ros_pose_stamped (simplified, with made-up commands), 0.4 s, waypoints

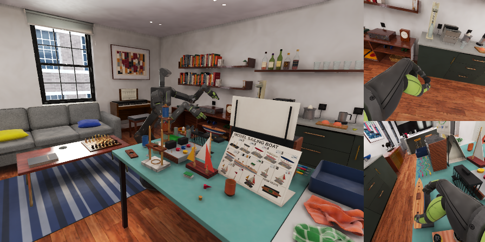R 564 -233 1008, 63 45 -63, 57 -82 -2, 71, tips 15 4 124, 24 90 125, 7 90 126, -10 40 66, -21 39 60. L 692 131 1165, 70 -11 -71, -18 -98 -2, 3, tips 15 -34 124, 16 -58 125, 6 -45 63, -10 -43 56, -22 -42 51. Base. Camera 742 -2035 1404, -21 95 -24, 97 23 3
right_pose: {position: {x: 0.5645, y: -0.2333, z: 1.0075}, orientation: {x: -0.864, y: -0.264, z: -0.406, w: 0.137}}
right_gripper: {position: 0.0707}
right_thumb: {thumb_x: 0.0149, thumb_y: 0.0040, thumb_z: 0.1244}
right_index: {index_x: 0.0236, index_y: 0.0897, index_z: 0.1255}
right_middle: {middle_x: 0.0066, middle_y: 0.0897, middle_z: 0.1256}
right_ring: {ring_x: -0.0098, ring_y: 0.0405, ring_z: 0.0661}
right_little: {little_x: -0.0211, little_y: 0.0394, little_z: 0.0598}
left_pose: {position: {x: 0.6922, y: 0.1311, z: 1.1646}, orientation: {x: 0.920, y: -0.085, z: 0.380, w: 0.026}}
left_gripper: {position: 0.0031}
left_thumb: {thumb_x: 0.0154, thumb_y: -0.0338, thumb_z: 0.1241}
left_index: {index_x: 0.0158, index_y: -0.0584, index_z: 0.1251}
left_middle: {middle_x: 0.0062, middle_y: -0.0453, middle_z: 0.0626}
left_ring: {ring_x: -0.0100, ring_y: -0.0429, ring_z: 0.0559}
left_little: {little_x: -0.0218, little_y: -0.0418, little_z: 0.0511}
base: {forward: 0.0000, left: 0.0000, turn_left: 0.000}

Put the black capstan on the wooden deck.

right_pose: {position: {x: 0.5672, y: -0.2288, z: 1.0069}, orientation: {x: -0.865, y: -0.264, z: -0.404, w: 0.136}}
right_thumb: {thumb_x: 0.0148, thumb_y: 0.0041, thumb_z: 0.1244}
right_index: {index_x: 0.0236, index_y: 0.0906, index_z: 0.1255}
right_ring: {ring_x: -0.0098, ring_y: 0.0405, ring_z: 0.0657}
right_little: {little_x: -0.0217, little_y: 0.0395, little_z: 0.0594}
left_pose: {position: {x: 0.6952, y: 0.1357, z: 1.1616}, orientation: {x: 0.921, y: -0.085, z: 0.380, w: 0.029}}
left_gripper: {position: 0.0000}
left_thumb: {thumb_x: 0.0168, thumb_y: -0.0468, thumb_z: 0.1201}
left_index: {index_x: 0.0182, index_y: -0.0452, index_z: 0.1205}
left_middle: {middle_x: 0.0061, middle_y: -0.0452, middle_z: 0.0633}
left_ring: {ring_x: -0.0104, ring_y: -0.0426, ring_z: 0.0559}
left_little: {little_x: -0.0214, little_y: -0.0417, little_z: 0.0511}
base: {forward: -0.0067, left: -0.0064, turn_left: -0.140}
